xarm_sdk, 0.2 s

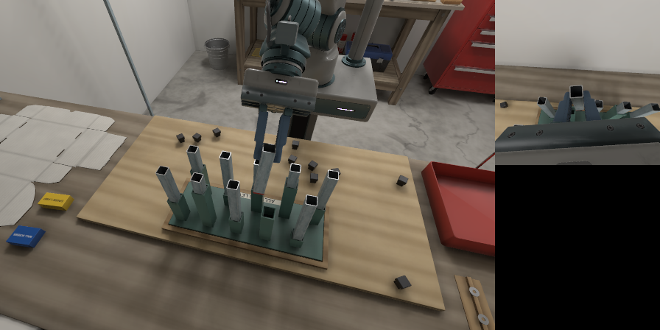R 627 -61 284, 79 1 -62, 10 -99 11, 19. Base. Camera 873 -30 559, -61 -16 -77, -24 97 -1
arm.set_servo_cartesian([626.7, -60.8, 284.3, 170.3, -51.2, 13.5])
arm.set_gripper_position(150)
base.move(0.0, 0.0, 0.0)

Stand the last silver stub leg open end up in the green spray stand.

arm.set_servo_cartesian([638.5, -46.5, 240.0, 179.2, -47.3, 1.2])
arm.set_gripper_position(3)
